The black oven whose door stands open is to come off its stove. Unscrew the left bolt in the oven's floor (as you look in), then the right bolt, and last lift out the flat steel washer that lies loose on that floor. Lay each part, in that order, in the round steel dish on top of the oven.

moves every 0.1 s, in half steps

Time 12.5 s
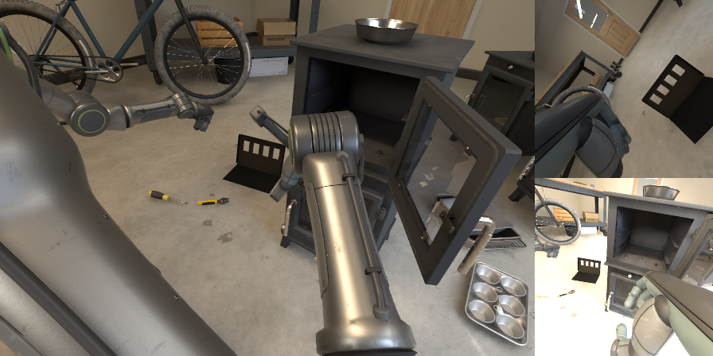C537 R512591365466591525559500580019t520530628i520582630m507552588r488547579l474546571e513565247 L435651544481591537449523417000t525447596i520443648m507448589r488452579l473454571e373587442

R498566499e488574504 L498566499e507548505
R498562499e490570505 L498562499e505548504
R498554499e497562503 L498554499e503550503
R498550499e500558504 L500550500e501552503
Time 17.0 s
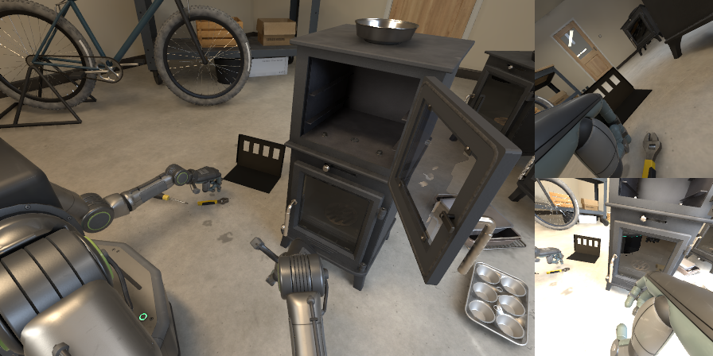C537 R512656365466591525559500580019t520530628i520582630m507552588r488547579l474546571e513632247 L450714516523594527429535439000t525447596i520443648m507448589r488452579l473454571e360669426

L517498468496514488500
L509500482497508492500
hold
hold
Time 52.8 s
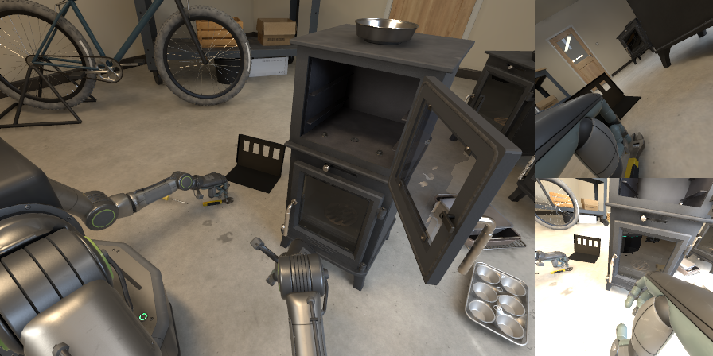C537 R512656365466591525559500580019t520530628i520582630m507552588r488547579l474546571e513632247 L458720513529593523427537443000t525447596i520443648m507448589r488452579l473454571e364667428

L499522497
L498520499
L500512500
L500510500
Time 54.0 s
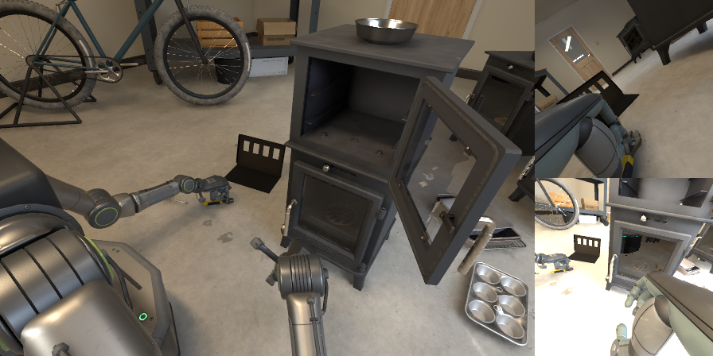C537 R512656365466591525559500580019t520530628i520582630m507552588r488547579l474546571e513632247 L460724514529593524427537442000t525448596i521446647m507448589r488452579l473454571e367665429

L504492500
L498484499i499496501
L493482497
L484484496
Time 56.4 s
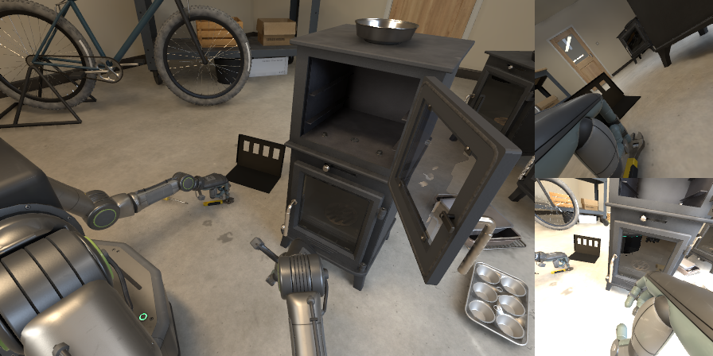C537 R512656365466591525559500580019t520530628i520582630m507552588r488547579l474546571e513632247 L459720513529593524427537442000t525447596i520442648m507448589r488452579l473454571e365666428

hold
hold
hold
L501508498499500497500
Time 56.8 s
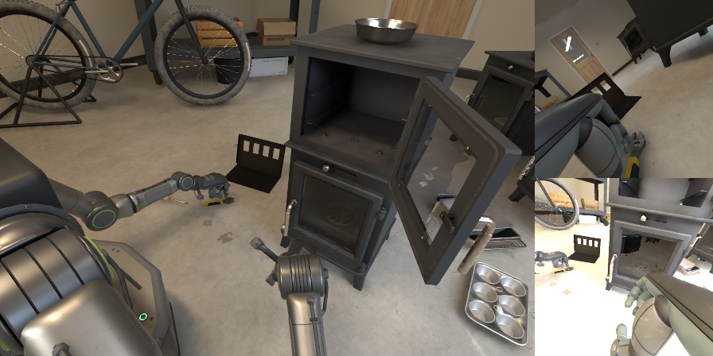C537 R512656365466591525559500580019t520530628i520582630m507552588r488547579l474546571e513632247 L458720513529593524427537442000t525447596i520443648m507448589r488452579l473454571e365667428

L501518498
L501522498
L500518500
L500512500
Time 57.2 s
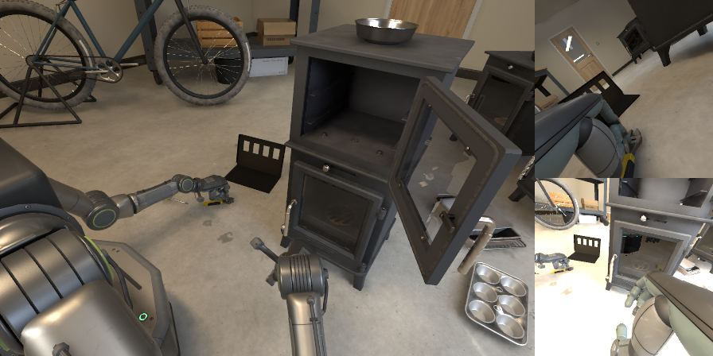C537 R512656365466591525559500580019t520530628i520582630m507552588r488547579l474546571e513632247 L458723513530593523428538442000t525447596i520443648m507448589r488452579l473454571e365666428

L500510500
hold
hold
L504502500
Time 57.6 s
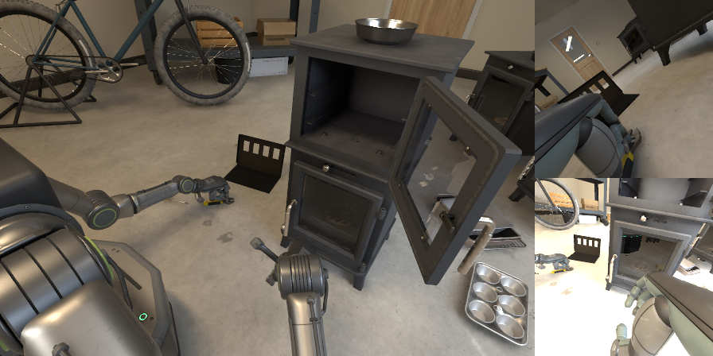C537 R512656365466591525559500580019t520530628i520582630m507552588r488547579l474546571e513632247 L458724513530593524428538442000t525447596i520443648m507448589r488452579l473454571e365666428

L508502501
L513502501
L515500501
L513500501
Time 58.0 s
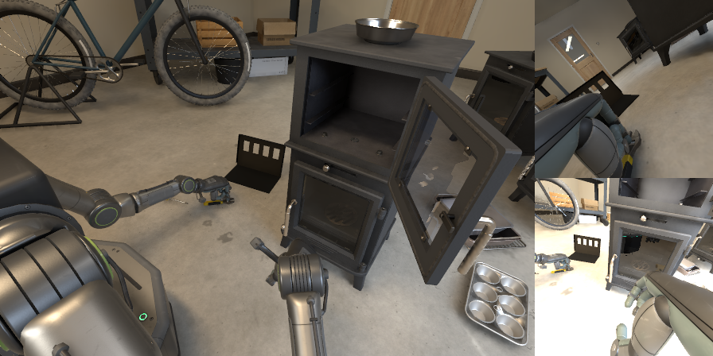C537 R512656365466591525559500580019t520530628i520582630m507552588r488547579l474546571e513632247 L460724514530593524428538442000t525447596i521444648m507448589r488452579l473454571e367665429

L508498501
L504490501
L498484499
L492482499
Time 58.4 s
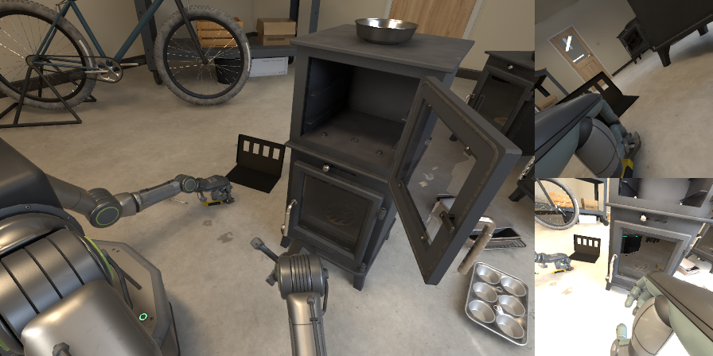C537 R512656365466591525559500580019t520530628i520582630m507552588r488547579l474546571e513632247 L461723513530593523428538442000t525447596i521443648m507448589r488452579l473454571e367665429

L484486496
L484494496
L488502498
L493508497
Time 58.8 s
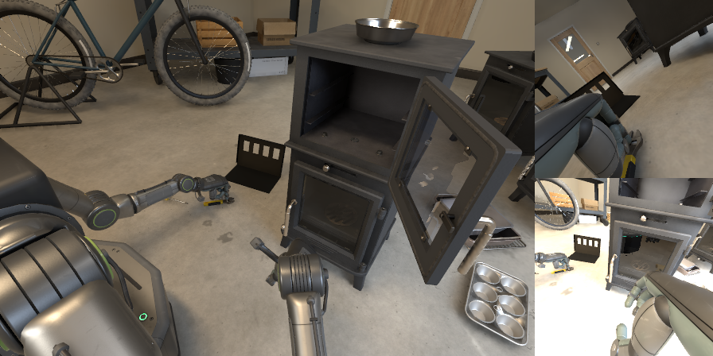C537 R512656365466591525559500580019t520530628i520582630m507552588r488547579l474546571e513632247 L459722513530593524428538442000t525447596i521443648m507448589r488452579l473454571e365666428

L496510499
L498510499
L500508500
L500504500500502500500
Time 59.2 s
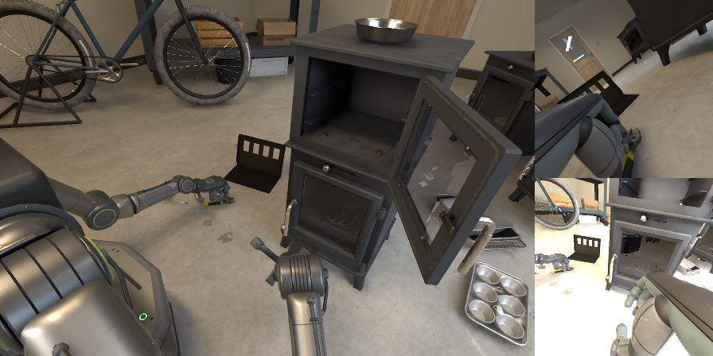C537 R512656365466591525559500580019t520530628i520582630m507552588r488547579l474546571e513632247 L458724513530593523428538442000t525447596i520443648m507448589r488452579l473454571e365666428

L500502500
L504502501
L510502502
L514502503
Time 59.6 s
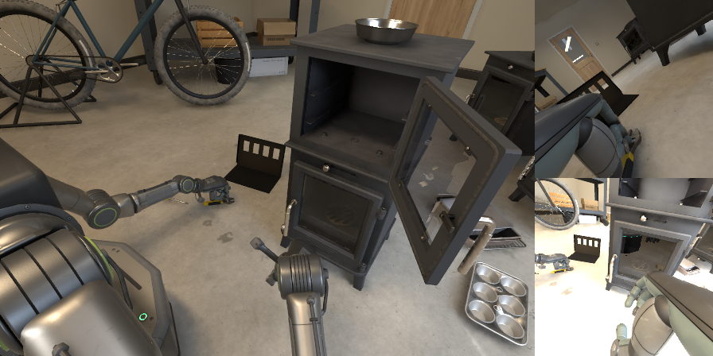C537 R512656365466591525559500580019t520530628i520582630m507552588r488547579l474546571e513632247 L459724513530593523427538443000t525447596i521444648m507448589r488452579l473454571e366666429

L516502502
L513500501
L508498501
L503492499
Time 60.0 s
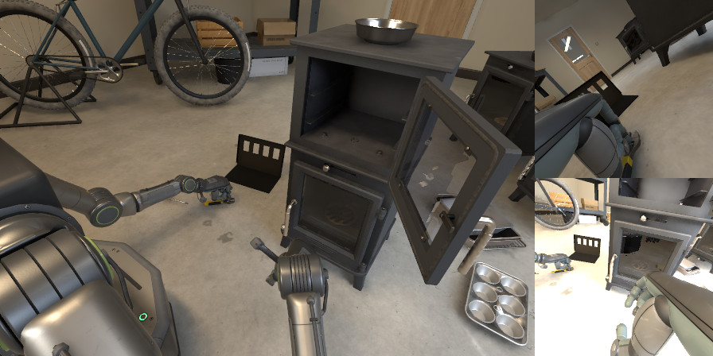C537 R512656365466591525559500580019t520530628i520582630m507552588r488547579l474546571e513632247 L461724514530593523427538443000t525447596i521444648m507448589r488452579l473454571e368665430

L498484499
L493476497
L486472497i500499500
L486478497
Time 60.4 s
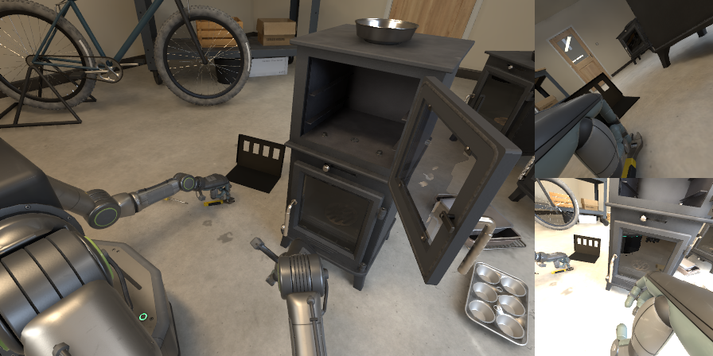C537 R512656365466591525559500580019t520530628i520582630m507552588r488547579l474546571e513632247 L460721513530593523427538443000t525447596i521443648m507448589r488452579l473454571e366666429

hold
hold
hold
hold
L500508500
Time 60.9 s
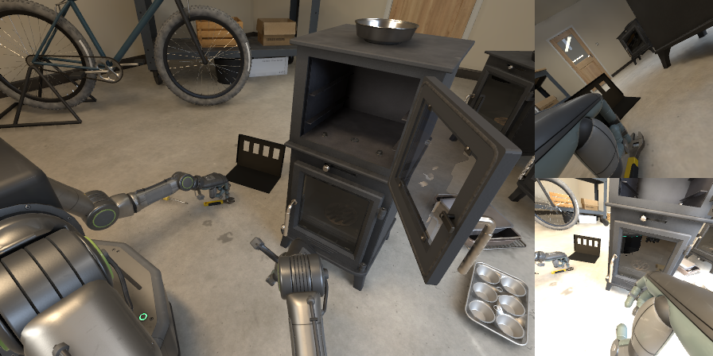C537 R512656365466591525559500580019t520530628i520582630m507552588r488547579l474546571e513632247 L459720513530593523427538443000t525447596i521443648m507448589r488452579l473454571e365666428

L500516500
L500520500
L500516500
L500512500
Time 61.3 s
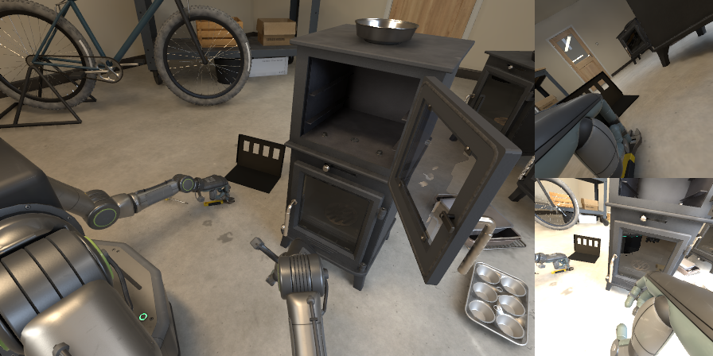C537 R512656365466591525559500580019t520530628i520582630m507552588r488547579l474546571e513632247 L459723513530593523427538443000t525447596i521443648m507448589r488452579l473454571e365666428

L500508500
L500506500
Li499497501
L504500501
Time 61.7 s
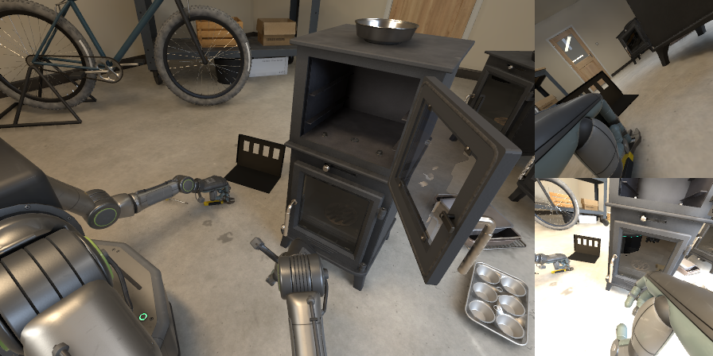C537 R512656365466591525559500580019t520530628i520582630m507552588r488547579l474546571e513632247 L459724513530593523427538443000t525447596i520442648m507448589r488452579l473454571e366666429

L510500502
L514500503
L516500504
L512498502
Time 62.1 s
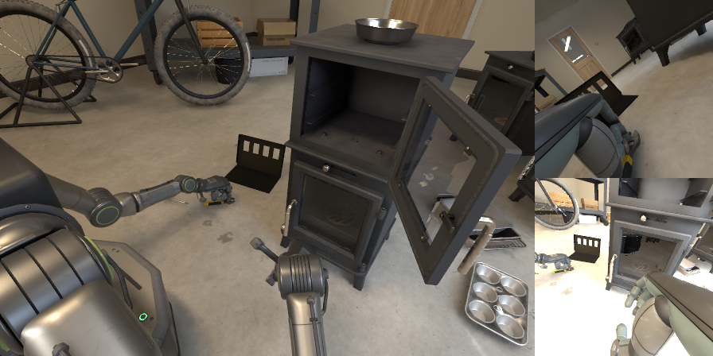C537 R512656365466591525559500580019t520530628i520582630m507552588r488547579l474546571e513632247 L461724514530593523427538443000t525447596i520440649m507448589r488452579l473454571e367665429

L507496503
L502490501i500501500
L498482499500498500500
L490476498i500503499
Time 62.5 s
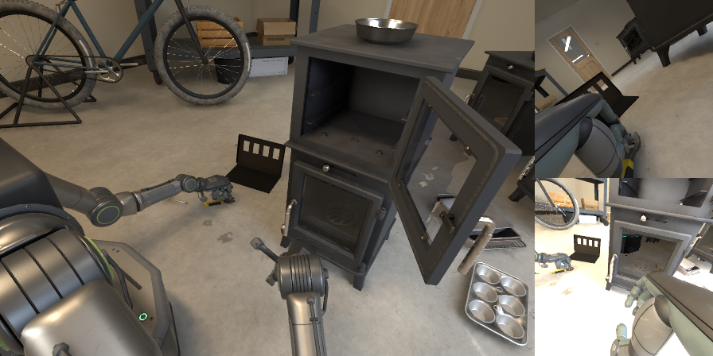C537 R512656365466591525559500580019t520530628i520582630m507552588r488547579l474546571e513632247 L461723514529593523427537442000t525447596i520441649m507448589r488452579l473454571e368664430

L484474496i501504499
L486480497i500502499
hold
Li500499500
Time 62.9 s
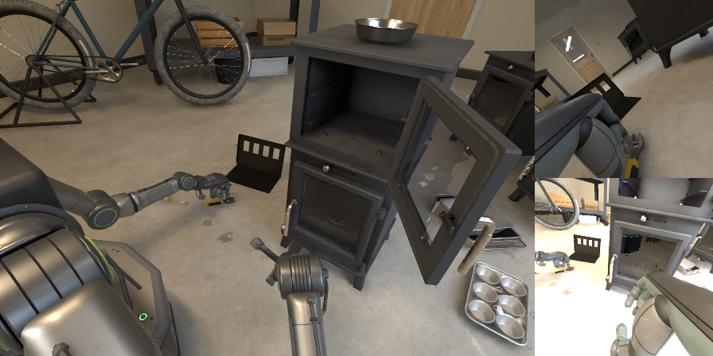C537 R512656365466591525559500580019t520530628i520582630m507552588r488547579l474546571e513632247 L460720513529593523428538442000t525447596i521444648m507448589r488452579l473454571e366666428

Li500501500
hold
Li500501500
L498502499i500499500
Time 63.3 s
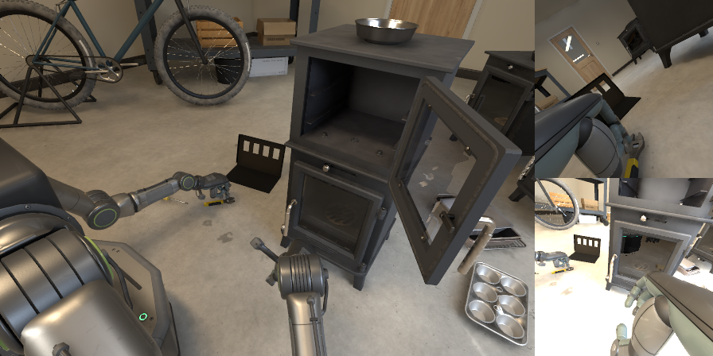C537 R512656365466591525559500580019t520530628i520582630m507552588r488547579l474546571e513632247 L460720513529593523428537442000t525447596i521444648m507448589r488452579l473454571e366666428

L496512499500502500500
L496518499
L498520499
L500514500
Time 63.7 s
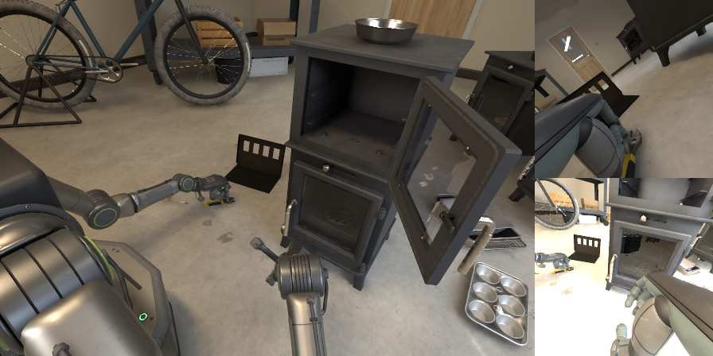C537 R512656365466591525559500580019t520530628i520582630m507552588r488547579l474546571e513632247 L459723513529593523427537443000t525448596i521445647m507448589r488452579l473454571e366666428

L500510500
L500506500
hold
L502502501
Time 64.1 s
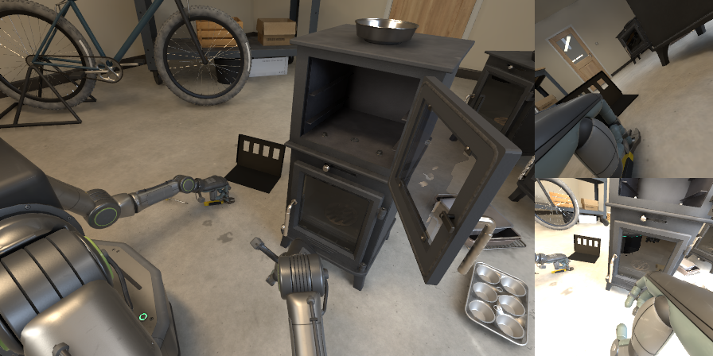C537 R512656365466591525559500580019t520530628i520582630m507552588r488547579l474546571e513632247 L459724513529593523427537443000t525448596i521445647m507448589r488452579l473454571e366666429

L506500500
L512500502i499497501
L514500503
L514498503i499496501
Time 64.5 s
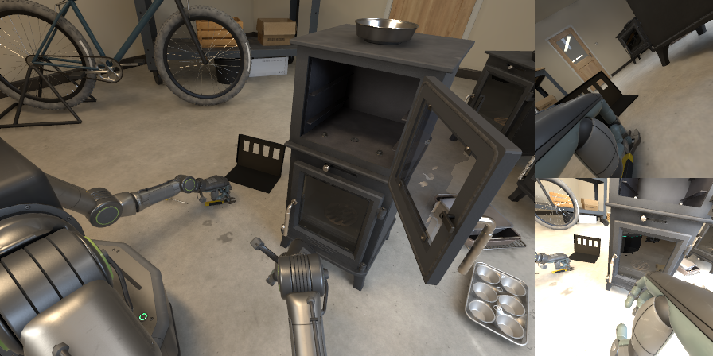C537 R512656365466591525559500580019t520530628i520582630m507552588r488547579l474546571e513632247 L461724514529593523427537443000t525448596i521445647m507448589r488452579l473454571e367665429

L510498502i499495501
L506494502
L502486501
L496480499i499495502
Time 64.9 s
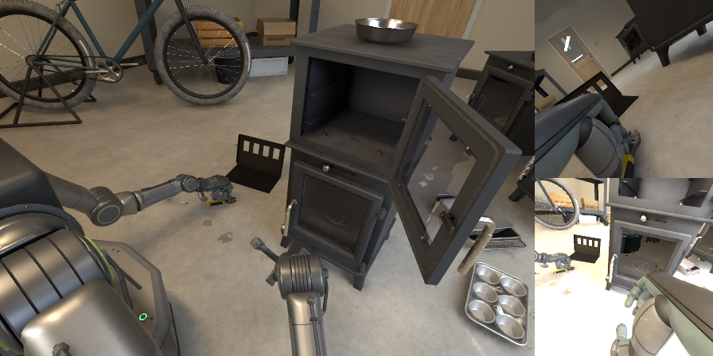C537 R512656365466591525559500580019t520530628i520582630m507552588r488547579l474546571e513632247 L462723514529593523427537443000t525448596i521445648m507448589r488452579l473454571e368664430

L486474497
L484476496i499497501
Li500501500
Li500501500
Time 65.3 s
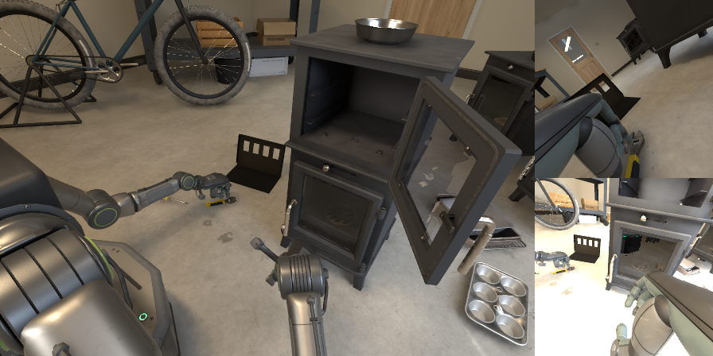C537 R512656365466591525559500580019t520530628i520582630m507552588r488547579l474546571e513632247 L460720513529593523427537443000t525447596i520443648m507448589r488452579l473454571e366666429

L498496499
hold
hold
L487484517500498500500
L476472534501494503500
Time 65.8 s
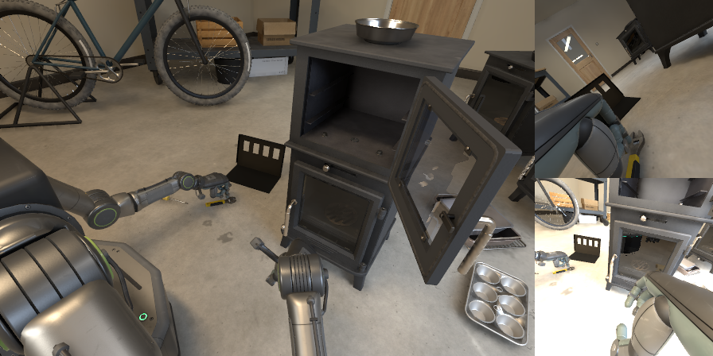C537 R512656365466591525559500580019t520530628i520582630m507552588r488547579l474546571e513632247 L459720514529593523427537443000t525447596i521444648m507448589r488452579l473454571e366666429

L467470547503484510500
L465478553505476515500
L464490555505468521500
L465492557507464522500
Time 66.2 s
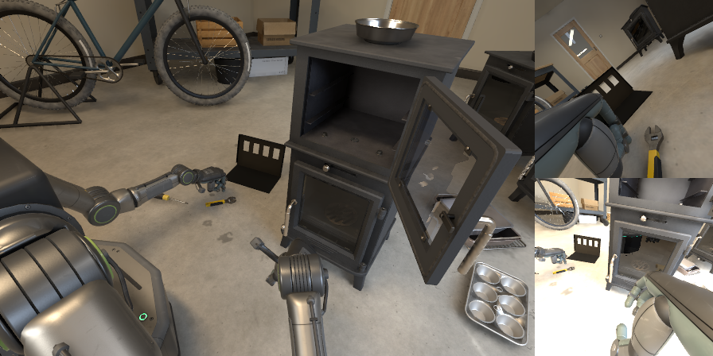C537 R512656365466591525559500580019t520530628i520582630m507552588r488547579l474546571e513632247 L454717522521594527431534436000t525447596i521444648m507448589r488452579l473454571e365664431

L465494557508460524500
L465494557508460524500
L465494557508460524500
L465494559508460524500
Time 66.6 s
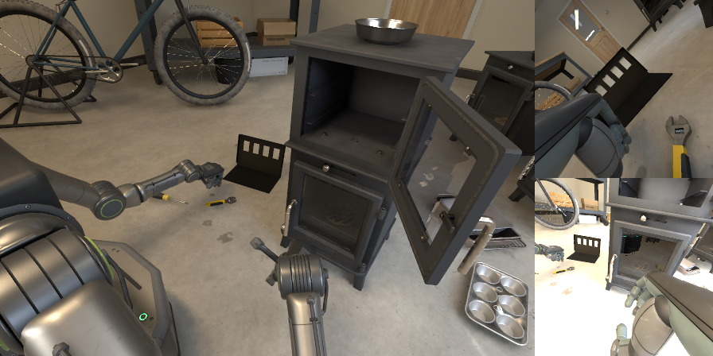C537 R512656365466591525559500580019t520530628i520582630m507552588r488547579l474546571e513632247 L447716531502595532442528423000t525447596i521444648m507448589r488452579l473454571e370660435

L465494559508462524500
L468494556508464524500
L471496549507468522500
L477496538506474517500
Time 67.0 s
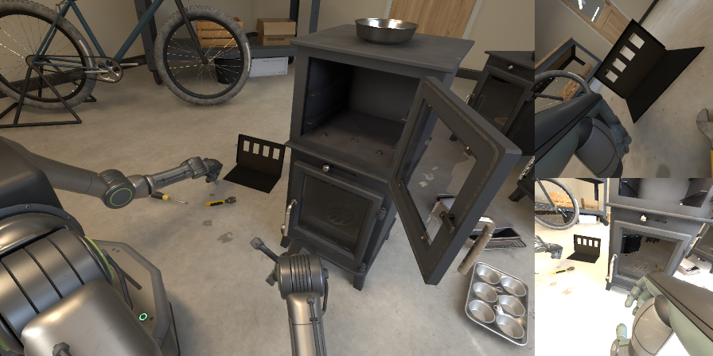C537 R512656365466591525559500580019t520530628i520582630m507552588r488547579l474546571e513632247 L441716540484593534455524414000t525447596i521444648m507448589r488452579l473454571e378652441

L484496524504484512500
hold
L497496503
hold
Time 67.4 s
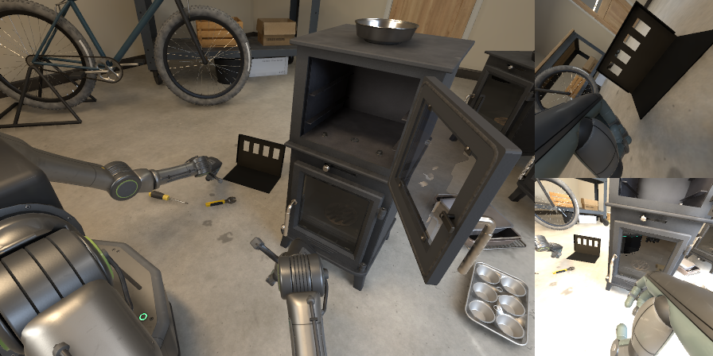C537 R512656365466591525559500580019t520530628i520582630m507552588r488547579l474546571e513632247 L439716543477591534460523411000t525447596i521444648m507448589r488452579l473454571e382647444

hold
hold
Lt500500502i499495501
Lt499502521i498479505
Lt496522545i496460505
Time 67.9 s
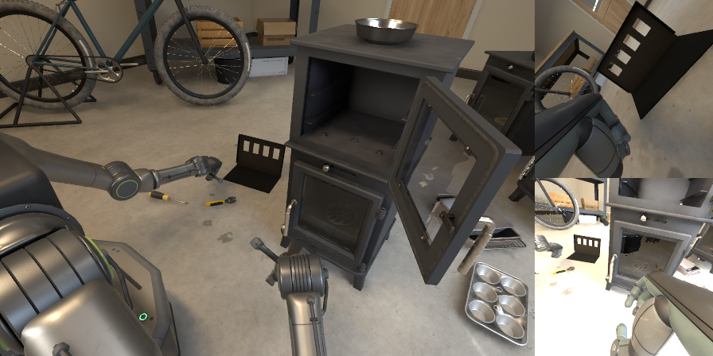C537 R512656365466591525559500580019t520530628i520582630m507552588r488547579l474546571e513632247 L439715543477591534460523411000t525448609i519433651m507448589r488452579l473454571e382647444

Lt494549548i496447501l501500500
Lt495560528i500454496
Lt497540508l501500500
Lt499519499i501483496
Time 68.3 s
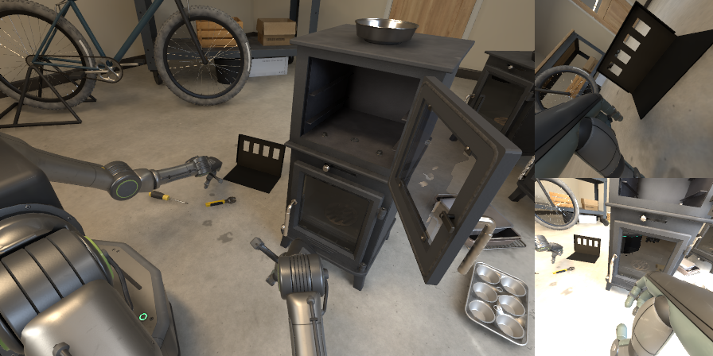C537 R512656365466591525559500580019t520530628i520582630m507552588r488547579l474546571e513632247 L439715543477591534460523411074t518508648i518383650m507448589r488452579l474454571e382647444

Lt499508498
Lt500504499
L501498496501496498500t500497501i500504501
L507500488498490495500t500492501i500508501
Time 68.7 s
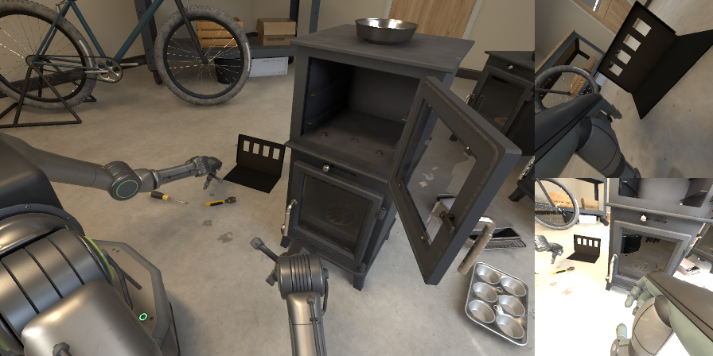C537 R512656365466591525559500580019t520530628i520582630m507552588r488547579l474546571e513632247 L439716543477591534461523411077t518510648i518382650m507448589r488452579l474454571e382647444

L514502475495484492500t500489501i500510501
L517502468492478488500t500489500i500507499
L519504462490476488500t500490499
L519504462490474488500t500490500i500504499
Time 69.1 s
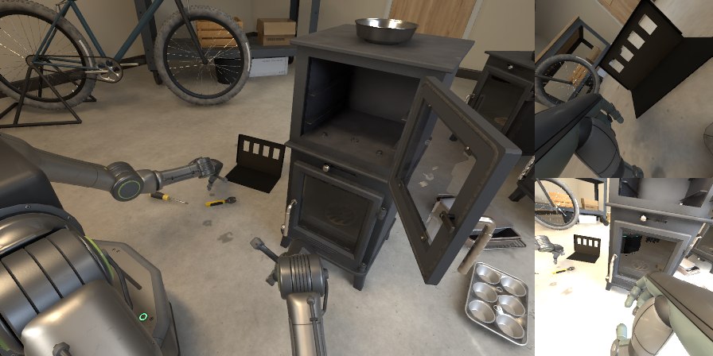C537 R512656365466591525559500580019t520530628i520582630m507552588r488547579l474546571e513632247 L442716538479594528473521406057t518495648i518392650m507448589r488452579l474454571e385647442

L519504462490474488500t500492499i500507500
L519506462490474488500t500491494i500509496
L521504461490476488500t500489486i500511490
L521504463490476488500t500490484i500510485
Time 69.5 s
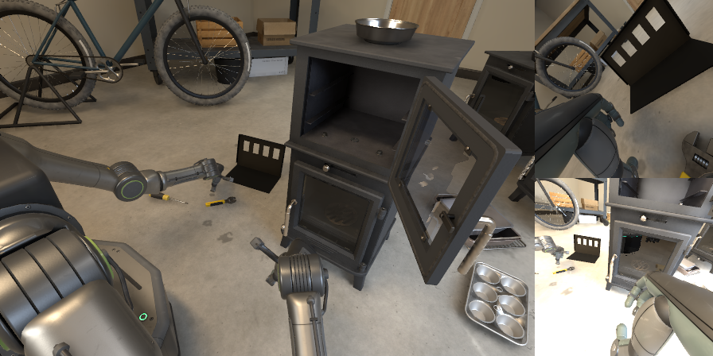C537 R512656365466591525559500580019t520530628i520582630m507552588r488547579l474546571e513632247 L445718532482596520487518402037t518482638i518405642m507448589r488452579l474454571e389645440

L519504462490474488500t500494488i501509485
L519504462490474488500t501495492i501508490
L519506460490474488500t501493497i501509496
L519504462490476486500t501496498i501503499
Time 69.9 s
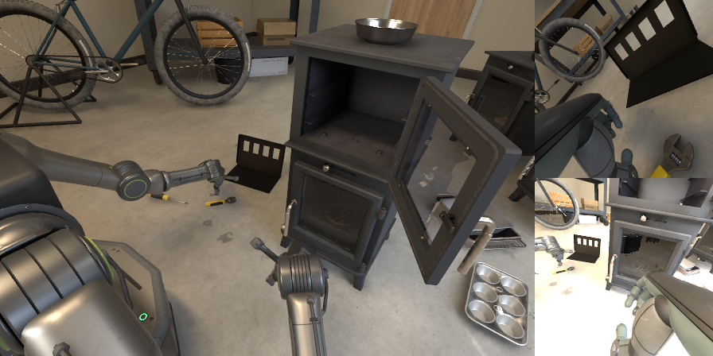C537 R512656365466591525559500580019t520530628i520582630m507552588r488547579l474546571e513632247 L449719525487598512503513401023t519474628i520417630m507448589r488452579l474454571e393643439

L519504462490474486500i500504500
L517504461490474488500i500502500
L519504462490474488500t500498500
L517504461490476488500t500499500i500501499
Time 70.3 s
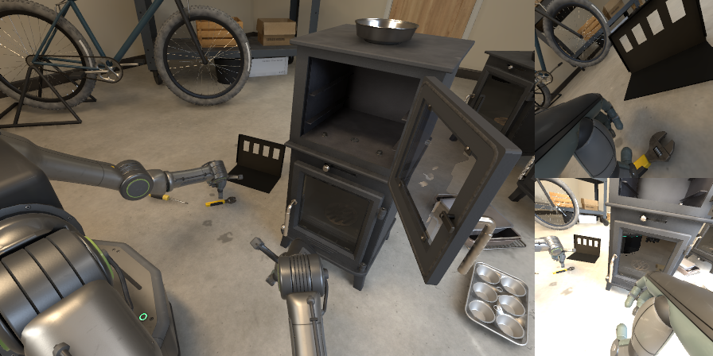C537 R512656365466591525559500580019t520530628i520582630m507552588r488547579l474546571e513632247 L452720519493600506517507402020t520472628i520419630m507449589r488452579l474454571e396642438

L519504462490476488500t500495499i501506498m500500498r500500498l501499498
L515504465492478488500t500499500i500501500m500499500r499500500l501500500
L513502471493482491500t500498500i500501500r500500501
L507502481496488494500i499497501m500500501r500500501
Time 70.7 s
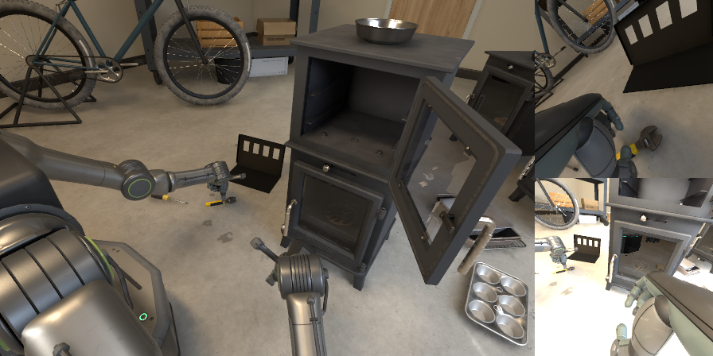C537 R512656365466591525559500580019t520530628i520582630m507552588r488547579l474546571e513632247 L455721514499600501529501404017t520469628i520421629m507448588r488452579l475454571e398641436

hold
L501498496i500499500
hold
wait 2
R500502500 L498496499
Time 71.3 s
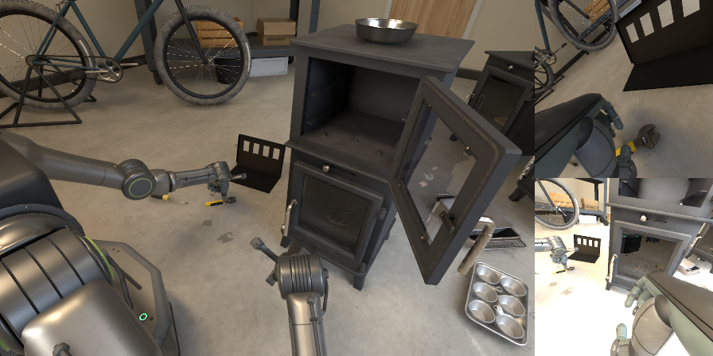C537 R512656365466591525559500580019t520530628i520582630m507552588r488547579l474546571e513632247 L455721513500600500531500405017t520469628i520419629m507448588r488452579l475454571e399640436

R498510499e499516502 Le494518498
R498522499e499526502 Le491536495
R498530499e502536501 Le489552494
R500534500e502540501 Le489554494
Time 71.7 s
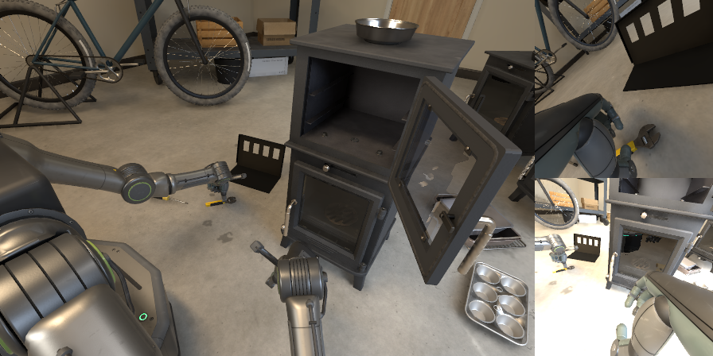C537 R512659365466591525559500580019t520530628i520582630m507552588r488547579l474546571e513635247 L455721513500600500531500405017t520469628i520419629m507448588r488452579l475454571e397645435

R500534500e501538503 L500498500e491550495
R500528500e499534502 Le494538498
Re499524502
hold
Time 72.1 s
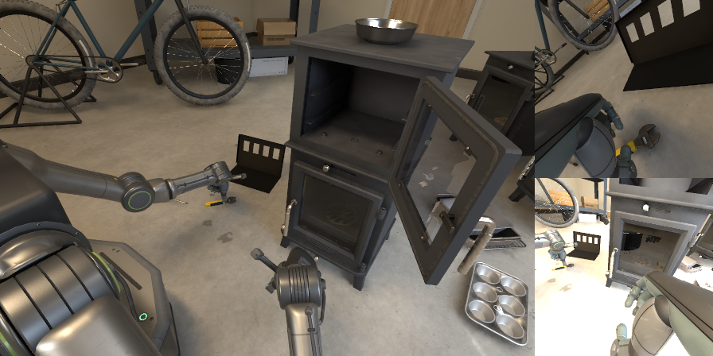C537 R512664365466591525559500580019t520530628i520582630m507552588r488547579l474546571e513640247 L455721513500600500531500405017t520469628i520419629m507448588r488452579l475454571e396652434

hold
hold
L500510500
L500520500498500499500
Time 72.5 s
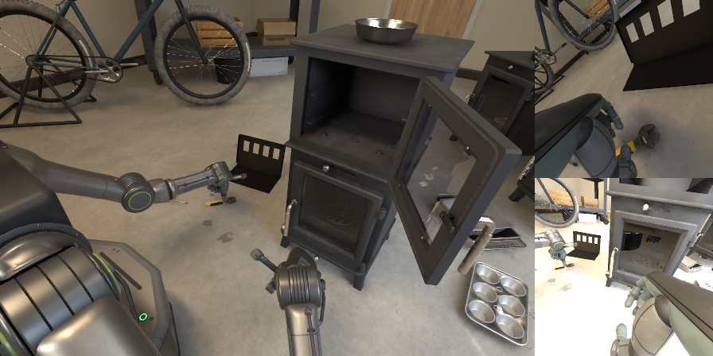C537 R512664365466591525559500580019t520530628i520582630m507552588r488547579l474546571e513640247 L455722513500600500531500405017t520469628i520419629m507448588r488452579l475454571e396652434

L500530500
L500530500
L499522497
hold
